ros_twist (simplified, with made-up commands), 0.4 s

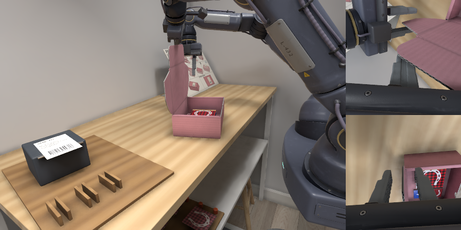R 566 -178 169, -3 19 -98, -98 -17 0, 35. L 570 -88 282, 27 -62 -73, -13 73 -67, 0. Base. Camera 227 693 303, 42 -85 -33, -91 -42 -6

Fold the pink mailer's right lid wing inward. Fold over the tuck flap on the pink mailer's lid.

right_twist: {linear: {x: 0.000, y: -0.001, z: 0.002}, angular: {x: 0.00, y: 0.00, z: 0.00}}
right_gripper: {position: 0.000}
left_twist: {linear: {x: 0.000, y: 0.000, z: 0.000}, angular: {x: 0.00, y: 0.00, z: 0.00}}
left_gripper: {position: 0.000}
cmd_vel: {linear: {x: 0.000, y: 0.000}, angular: {z: 0.000}}
